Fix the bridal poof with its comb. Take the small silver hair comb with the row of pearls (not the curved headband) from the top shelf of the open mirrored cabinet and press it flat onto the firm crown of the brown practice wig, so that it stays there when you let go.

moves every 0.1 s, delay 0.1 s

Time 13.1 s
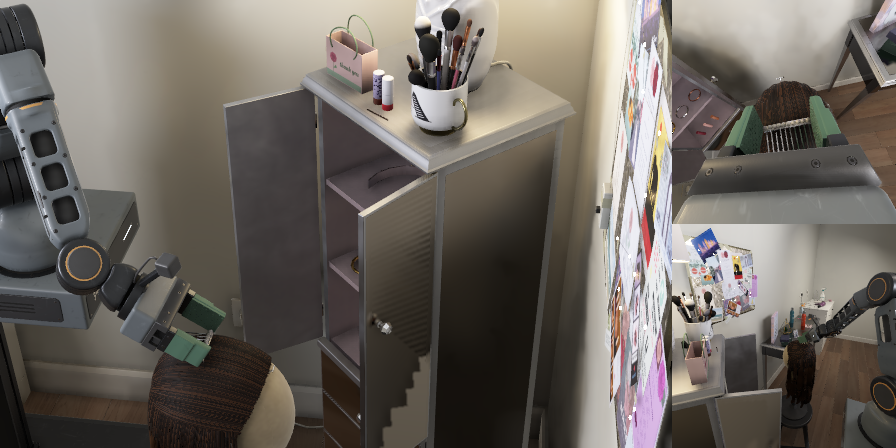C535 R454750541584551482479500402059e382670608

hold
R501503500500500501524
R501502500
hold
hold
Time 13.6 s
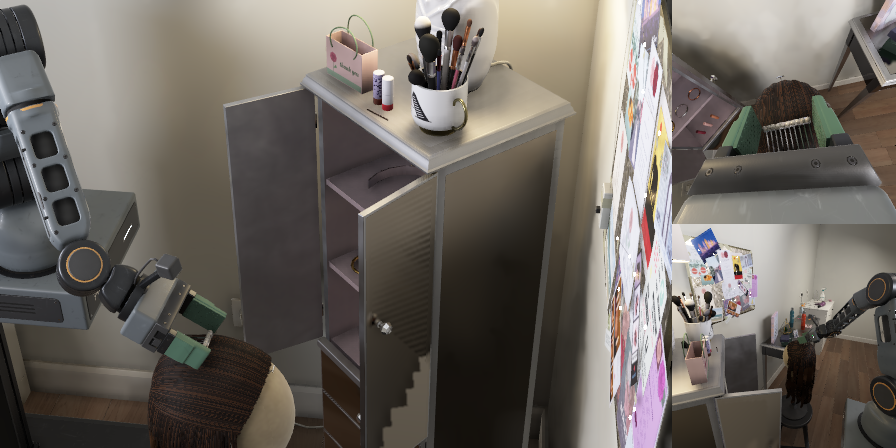C535 R454751541584552482479500402069e382670608

hold
hold
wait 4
R499500501
hold
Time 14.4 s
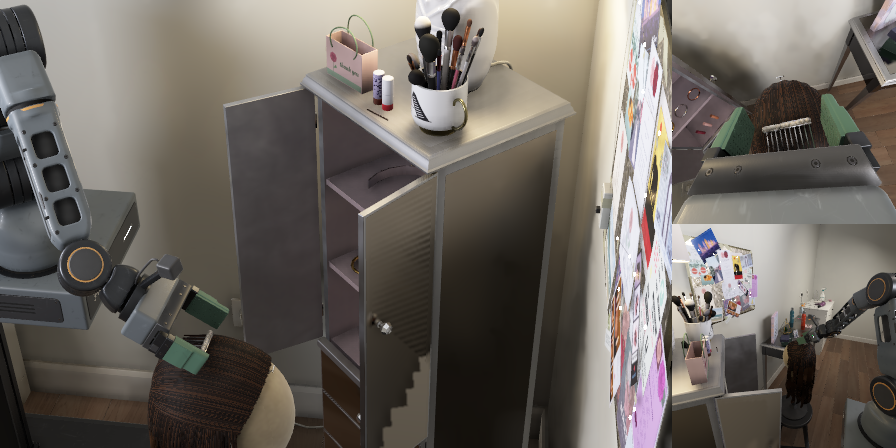C535 R454751541584552482479500402083e383670608

hold
hold
R499492500
R497484501
R493475502
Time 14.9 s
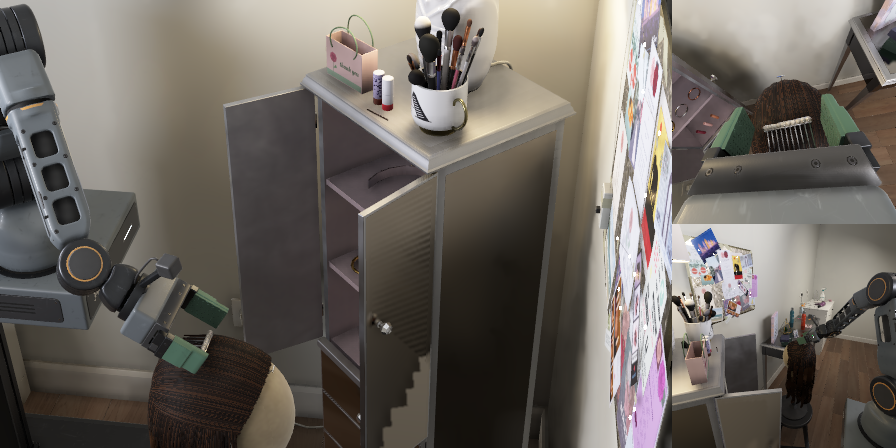C535 R454750541584552482479500402083e382670609

R488472503
R482472504
R478474506
R475477507
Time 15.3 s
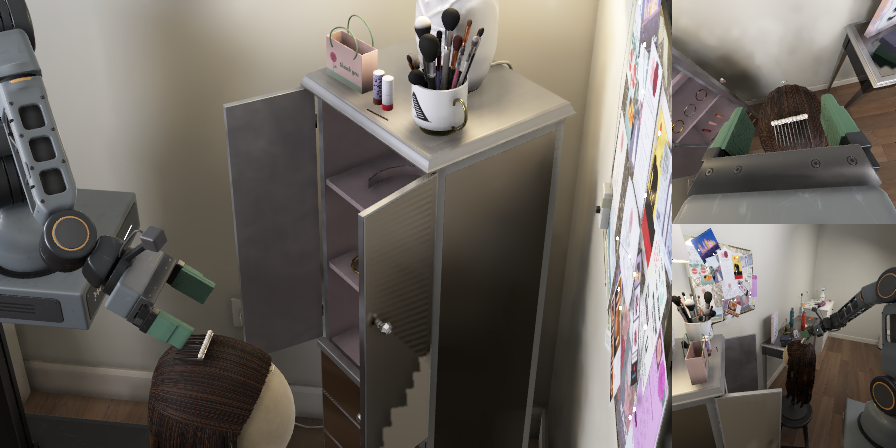C535 R449739542584552481478500402083e377666616

R474481507
R476487506
R482491504
R490496502
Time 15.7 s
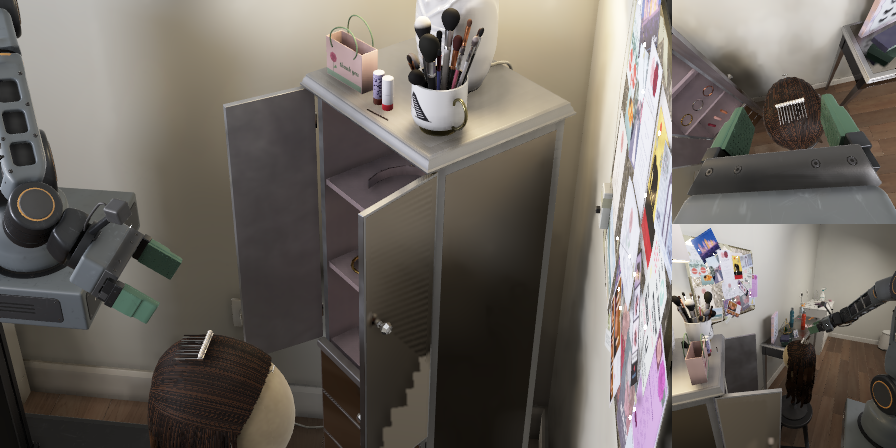C535 R438730545584552481478500402083e372663624

hold
R500500500
hold
hold
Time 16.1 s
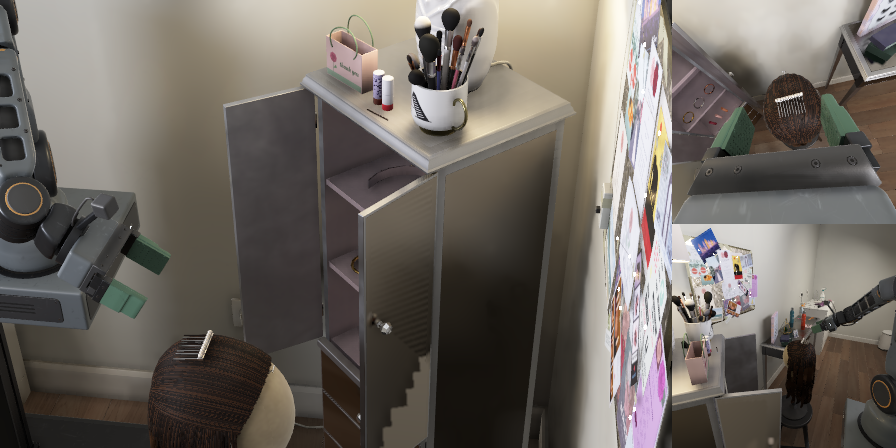C535 R435729545584552481478500402083e371663625

hold
hold
hold
hold
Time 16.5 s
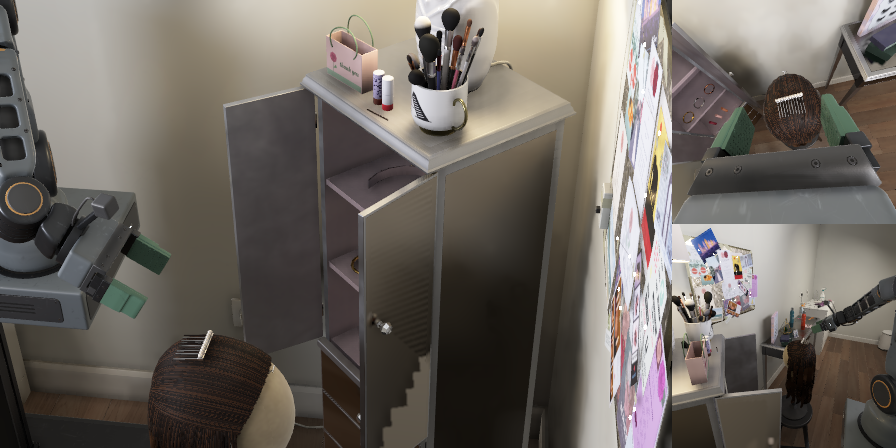C535 R436729545584552482479500402083e371663625

hold
hold
hold
hold
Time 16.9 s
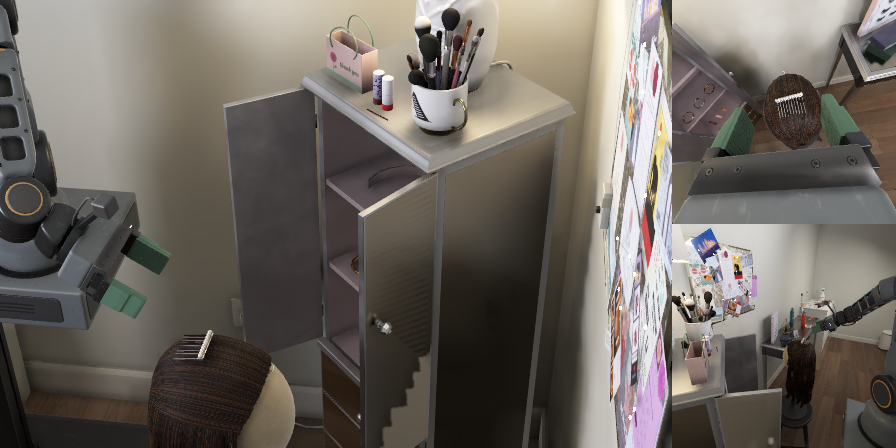C535 R436729545584552482479500402083e371663625

done
